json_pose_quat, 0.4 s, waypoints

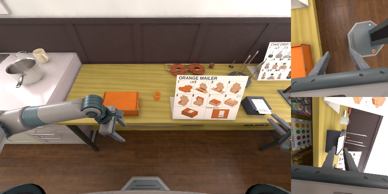R 505 -766 896, 96 -3 -28, 28 -1 96, 29. L 398 117 938, 0 -31 -95, -100 1 0, 72. Base. Head 0 52. Camera 129 -3 1585, 61 0 -79, 0 -100 0
{"right": {"position": [0.505, -0.766, 0.896], "rotation": [0.430, 0.574, 0.557, 0.419], "gripper": 0.029}, "left": {"position": [0.398, 0.117, 0.938], "rotation": [0.110, 0.696, -0.701, 0.110], "gripper": 0.072}, "base": [0.000, 0.000, 0.000], "head": [0.000, 0.906]}

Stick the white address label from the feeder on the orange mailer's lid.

{"right": {"position": [0.551, -0.766, 0.876], "rotation": [0.460, 0.551, 0.535, 0.445], "gripper": 0.026}, "left": {"position": [0.398, 0.118, 0.938], "rotation": [0.111, 0.696, -0.700, 0.111]}, "head": [0.007, 0.904]}
